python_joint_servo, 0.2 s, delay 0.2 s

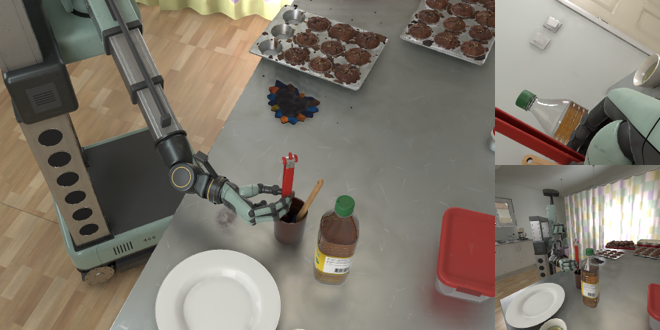R joints 86 69 131 111 120 -43 -30, 257 -753 997, 97 -22 10, -22 -97 -5, 6, tips 15 36 124, 23 57 125, 7 58 125, -10 43 55. Torso joints 686. Camera -101 -1390 2045, 24 56 -79, 92 -40 -1
arm.servo_j([1.507, 1.207, 0.131, 0.111, 2.089, -0.749, -0.525])
arm.gripper.move(0.006)
arm.move_thumb(0.015, 0.036, 0.124)
arm.move_index(0.023, 0.057, 0.125)
arm.move_middle(0.007, 0.058, 0.125)
arm.move_ring(-0.010, 0.043, 0.055)
torso.move(0.686)

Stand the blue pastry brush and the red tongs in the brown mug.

arm.servo_j([1.510, 1.181, 0.134, 0.114, 2.108, -0.763, -0.555])
arm.gripper.move(0.000)
arm.move_thumb(0.018, 0.055, 0.117)
arm.move_index(0.021, 0.047, 0.121)
arm.move_middle(0.006, 0.050, 0.121)
arm.move_ring(-0.010, 0.043, 0.056)
